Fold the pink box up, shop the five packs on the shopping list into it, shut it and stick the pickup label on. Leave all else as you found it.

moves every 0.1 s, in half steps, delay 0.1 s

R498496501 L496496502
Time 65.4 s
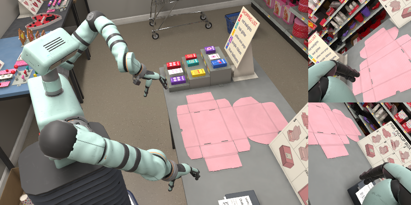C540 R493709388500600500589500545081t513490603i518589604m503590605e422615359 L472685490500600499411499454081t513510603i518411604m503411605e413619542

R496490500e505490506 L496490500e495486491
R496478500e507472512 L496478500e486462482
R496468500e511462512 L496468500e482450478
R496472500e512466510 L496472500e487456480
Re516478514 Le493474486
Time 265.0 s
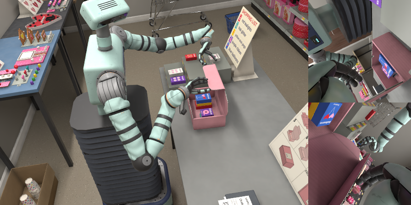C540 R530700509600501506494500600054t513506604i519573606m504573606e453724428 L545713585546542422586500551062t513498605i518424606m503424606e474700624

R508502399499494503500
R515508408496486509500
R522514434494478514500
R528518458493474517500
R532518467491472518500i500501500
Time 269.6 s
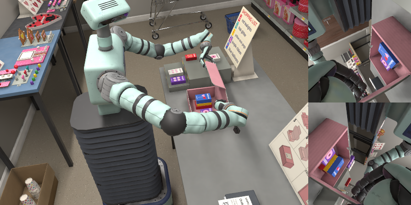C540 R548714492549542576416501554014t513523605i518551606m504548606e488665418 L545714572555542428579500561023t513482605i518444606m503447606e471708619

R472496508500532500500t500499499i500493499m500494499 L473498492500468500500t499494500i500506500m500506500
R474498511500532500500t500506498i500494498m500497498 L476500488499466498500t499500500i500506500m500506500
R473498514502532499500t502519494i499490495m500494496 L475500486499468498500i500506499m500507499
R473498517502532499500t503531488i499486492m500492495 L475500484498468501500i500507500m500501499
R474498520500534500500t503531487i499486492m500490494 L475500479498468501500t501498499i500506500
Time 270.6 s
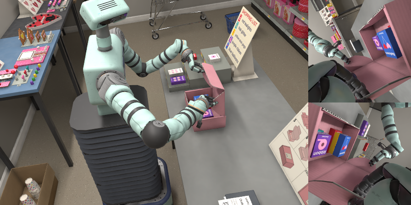C540 R537714499584543533464500593000t513531603i517540603m506541604e474666406 L534714564587542475528500596000t513472603i517462602m506458604e445731610

R490500532502526499500e512550514 L494498467500474500500m499511494e485512476
R492500531501520497500e514548518 L495498469499480498500e490506489
R484506522502510490500t502523489i498483490m498494497e498550510 L485506481498490492500m500509495e474506502
R473516510503502485500e477560499 L473514492499498485500e454512502
R467522502502500483500 L467520497498500483500t502477490i499514492
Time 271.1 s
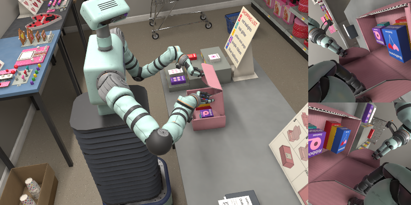C540 R535715505590540517481500598000t514531603i518541604m506541604e475677409 L532715558591540492509500600000t513471603i517461603m504461604e438735605

R466528500502500483500 L467526497498502483500
R467532502503500485500 L469530496499502485500
R470534502503498485500 L470534498500502487500
R472538503503498485500t502522490i498482489m500496498 L474538498500500487500
R477538503501500486500 L477538499499500485500e448504496
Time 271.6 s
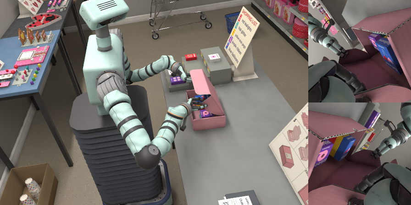C540 R526723504595524518481500598000t514531603i518541604m504540604e463694407 L523723558597524491509500600000t513471603i517461603m504461604e422738604

R479540502501500488500 L479540500498502488500e457500500
R486534503501498488500 L486534503497502490500
R493520504 L492520502500500496500
R497508504t502522490i498481488 Lt503478490i499515490
hold
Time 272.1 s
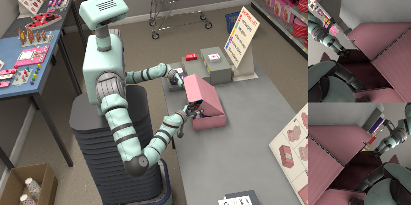C540 R522730504597514519481500598000t513531603i518541604m503541604e451707410 L519730557599514491509500600000t512471603i517461603m504461604e412738604

R499502503
Rt501517494i499485492m501497499
Rt500506498i499495497m500499499
R499500503t500499500i500501500m500501500
Ri501501500
R499498503500500500500t501499500i501502500m500502500
Rt501499500i500502500m500503500
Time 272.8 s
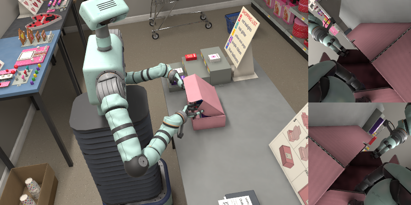C540 R522730504597515519481500598000t512529603i517542604m503542604e451708410 L519730557599514491509500600000t512471603i517461603m504461604e411738604

Rt501495500i500508500m500508500
Rt500488500i500514501m500512500
Rt500480500i500519501m500520501
R501498502t501475499i500520501m500521501
Rt500479500i500520500m500521501 Lt503479491i499516490
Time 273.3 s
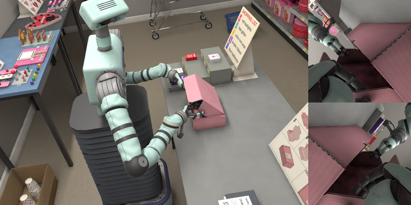C540 R522730504597515519481500598019t513520604i518553605m503552604e451708410 L519730557599514491509500600000t512471603i517461603m504461604e411738604

Rt500487500i500516500m500517500
Rt499497501
Rt500501501i500505500
hold
R496498502
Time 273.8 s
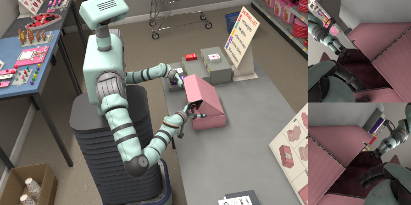C540 R522730504597515519481500598068t512498604i518578605m503579605e451708410 L519730557599514491509500600000t512471603i517461603m504461604e411738604

R494498501t500501500
R479498500
R461496495
R450494483499502503500
R450494470499504507500
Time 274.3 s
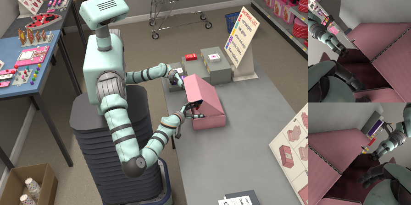C540 R518730504597515519481500598067t513499605i518579605m503579605e447708409 L519730557599514491509500600000t512471603i517461603m504461604e411738604

R468492444499510516500
R489486424497516524500
R513482434497516529500
R531480456498516530500
R545478474498518530500
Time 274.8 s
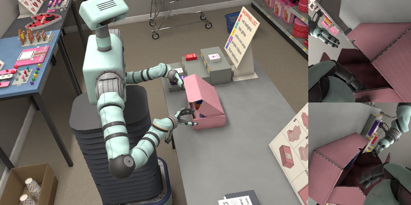C540 R512729488594532509491500600067t513499605i518579605m503579605e442692399 L519730557599514491509500600000t512471603i517461603m504461604e411738604

R549474486500518530500
R545474495501516531500 Li499517489
R536474499503516532500
R524474503505516531500
R514474506507516530500
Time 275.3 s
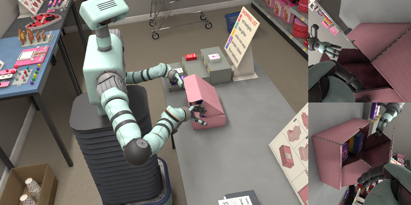C540 R524724484581558495507499600067t513499605i518579605m503579605e458676399 L519730557599514491509500600000t512471603i517461603m504461604e411738604

R510474506507518530500
R510474506507518530500
R511474508509516529500
R511474508509516529500
R513474507507518530500
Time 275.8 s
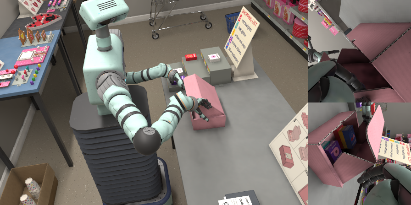C540 R527718485560579488524497597067t513499605i518579605m503579605e467667402 L519730557599514491509500600000t512471603i517461603m504461604e411738604

R513474507507516530500
R511476508509516529500
R507474514510518528500
R498472530511522521500
R488472547513528516500e535496524
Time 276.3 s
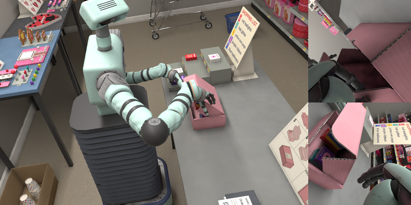C540 R530712487533593487540498592067t513499605i518579605m503579605e474662406 L519730557599514491509500600000t512471603i517461603m504461604e411738604

R481470558515530510500 Lt504480492i499518488
R475470563514530506500
R474472566514530506500
R475472565514532506500
R474472566516532505500 L499502503
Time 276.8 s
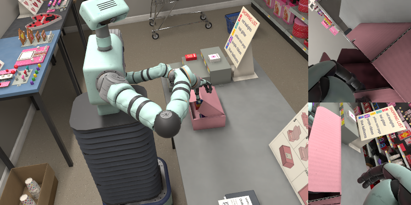C540 R524705502520598492564493576067t513499605i518579605m503579605e485663415 L519730557599514491509500600000t512471603i517461603m504461604e411738604

R475474568516530505500
R475484577513526507500
R477498585509522504500
R483518579505512502500
R489534565
